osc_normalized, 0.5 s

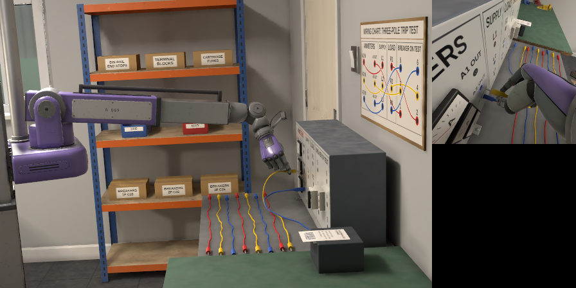R 801 -209 930, 48 -3 -88, -37 -91 -17, 0, tips 16 36 122, 16 59 122, 7 33 74, -8 29 66, -17 31 59. Base. Camera -71 -1974 1391, 32 93 -18, 94 -34 -5

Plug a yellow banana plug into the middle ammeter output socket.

[0.074, -0.029, 0.005, -0.001, 0.004, -0.010, 0.99, 0.000, 0.000, 0.000, 0.000, 0.000, 0.000, 0.000, 0.000, 0.000, -0.001, 0.005, 0.006, 0.000, 0.000, 0.000, 0.000, 0.000, 0.000]
